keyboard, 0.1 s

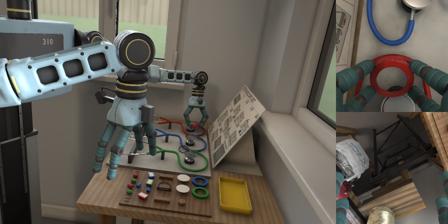R -59 278 521, 0 100 0, 55 0 84, 112, tips 19 -66 131, 19 66 131, -19 66 131, -19 -66 131. L 175 465 1270, 1 97 -25, -100 -1 -6, 40, tips 19 28 131, 19 -29 131, -19 -29 131, -19 29 131. Base. Camera 522, 3 31 95, 100 -9 0

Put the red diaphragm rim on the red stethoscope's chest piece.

L> a1 r2 w4 i2 e1 x15
